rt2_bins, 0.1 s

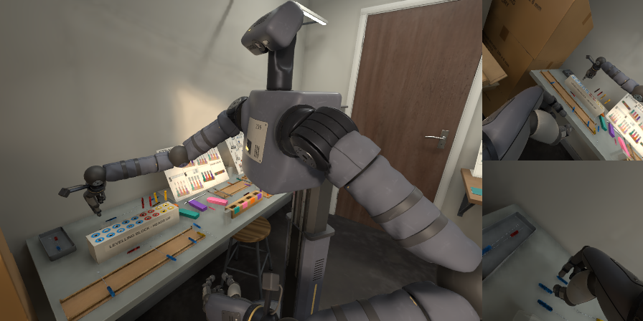R 658 -394 94, -10 -5 -99, 52 -86 0, 7, tips 15 31 125, 16 62 125, 7 44 74, -10 40 66, -21 40 59. L 281 162 151, -17 -96 -24, -99 16 5, 6, tips 15 -32 125, 15 -62 125, 7 -44 74, -10 -40 66, -21 -39 59. Base. Camera 383 577 603, -34 -88 -32, -94 35 1

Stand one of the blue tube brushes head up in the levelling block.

0 128 127 118 128 128 127 238 128 128 128 128 128 128 128 128 128 128 128 128 128 128 128 128 128 128 128 128 128 237 128 128 128 128 128 128 128 128 128 128 128 128 128 128 128 128 128 128
